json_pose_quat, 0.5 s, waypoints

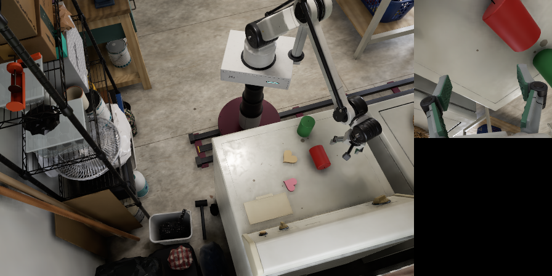R 531 448 1046, -21 -2 -98, -20 -98 7, 97. Base. Camera 1286 33 2375, -45 -13 -88, -21 98 -4
{"arm": {"position": [0.531, 0.448, 1.046], "rotation": [0.023, 0.989, -0.102, -0.103], "gripper": 0.097}, "base": [0.000, 0.000, 0.000]}

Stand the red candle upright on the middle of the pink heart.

{"arm": {"position": [0.562, 0.387, 1.079], "rotation": [0.037, 0.964, 0.202, -0.166]}}
